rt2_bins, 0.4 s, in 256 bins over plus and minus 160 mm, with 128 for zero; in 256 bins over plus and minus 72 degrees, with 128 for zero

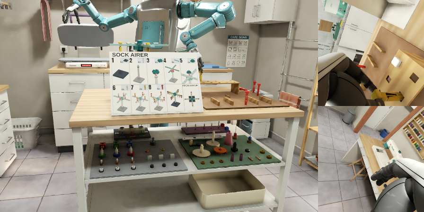R 389 -552 1312, 0 0 -100, 100 0 0, 96, tips 15 -12 123, 21 106 124, 4 106 125. L 237 466 1028, -31 28 -91, -68 -73 0, 7, tips 15 -31 124, 15 -61 125, 7 -45 63. Base. Camera 1560 1115 1208, -78 -56 -27, -59 81 2

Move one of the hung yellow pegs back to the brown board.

0 128 128 128 128 128 128 0 128 128 128 128 128 128 128 128 128 128 127 99 128 128 128 255 128 128 128 128 128 128 128 128 128 128 128 128
